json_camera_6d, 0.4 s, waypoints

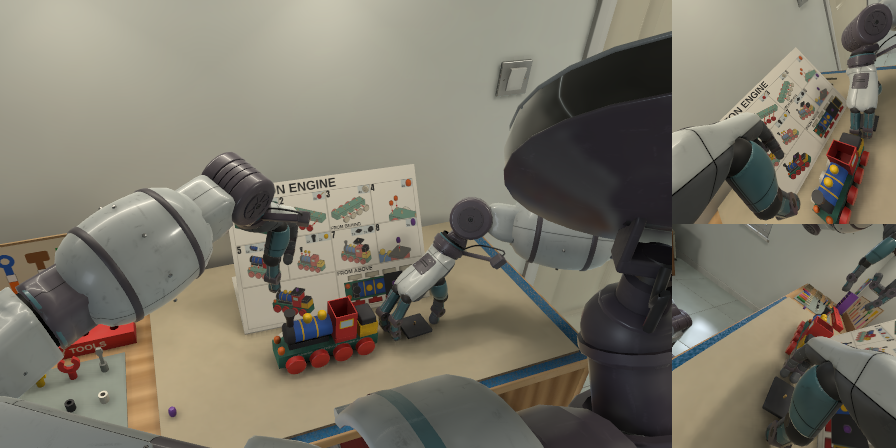R 164 207 1113, -2 83 55, -92 21 -34, 76, tips 21 10 153, 33 106 154, 9 106 154. L -100 81 974, -1 85 53, -21 51 -83, 39, tips 21 -17 153, 21 -99 155, 8 -54 93. Base. Camera 822, 2 -83 -56
{"right": {"position": [0.164, 0.207, 1.113], "rotation": [0.396, 0.516, -0.760, -0.918, 0.205, -0.339], "gripper": 0.076, "thumb": [0.021, 0.010, 0.153], "index": [0.033, 0.106, 0.154], "middle": [0.009, 0.106, 0.154]}, "left": {"position": [-0.100, 0.081, 0.974], "rotation": [0.978, 0.118, -0.170, -0.206, 0.512, -0.834], "gripper": 0.039, "thumb": [0.021, -0.017, 0.153], "index": [0.021, -0.099, 0.155], "middle": [0.008, -0.054, 0.093]}, "base": [0.000, 0.000, 0.000]}

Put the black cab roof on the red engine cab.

{"right": {"position": [0.164, 0.207, 1.114], "rotation": [0.396, 0.516, -0.760, -0.918, 0.205, -0.339], "gripper": 0.062, "thumb": [0.022, 0.017, 0.153], "index": [0.033, 0.097, 0.154], "middle": [0.009, 0.098, 0.154]}, "left": {"position": [-0.100, 0.081, 0.974], "rotation": [0.978, 0.118, -0.170, -0.206, 0.512, -0.834], "gripper": 0.039, "thumb": [0.021, -0.017, 0.153], "index": [0.021, -0.099, 0.155], "middle": [0.009, -0.054, 0.093]}, "base": [0.000, 0.000, 0.000]}
